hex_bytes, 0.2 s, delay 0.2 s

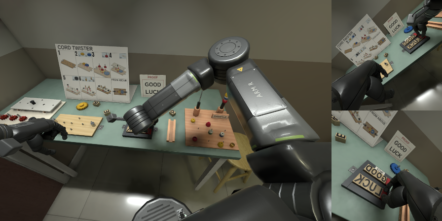R -85 485 343, 0 100 1, 9 -1 100, 0, tips 15 35 124, 16 58 126, 6 44 74, -10 40 66, -21 39 60. L -360 381 203, 0 100 0, -15 0 -99, 24, tips 16 -20 124, 16 -73 125, 6 -43 74, -10 -40 66, -21 -39 59. Base. Head -20 45. Camera 527, 1 73 69, 100 -1 0

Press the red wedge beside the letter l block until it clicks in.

800800800800800800FC1800800800800800800800800800800800800800800800800800800800800800C07800800800800800800800800800800800800800800800800800800800800
